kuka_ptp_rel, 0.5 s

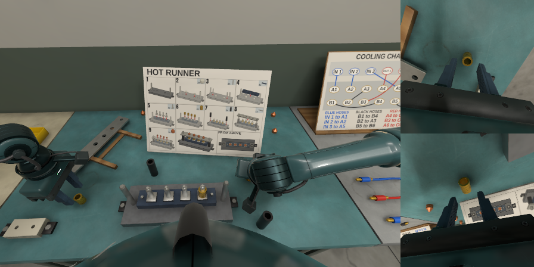R joints 80 44 -111 134 -147 88 -67, 392 -173 51, 54 -14 -83, 25 97 0, 40. L joints 97 81 -116 124 -100 74 -45, 334 347 56, 0 0 -100, -100 -1 0, 40. Torso joints 438. Base. Camera 110 -3 507, 70 -2 -71, -3 -100 0

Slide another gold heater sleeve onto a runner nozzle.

R: PTP_REL {A1 -2.24, A2 -0.73, A3 -1.22, A4 -1.71, A5 -3.25, A6 -0.54, A7 1.56}
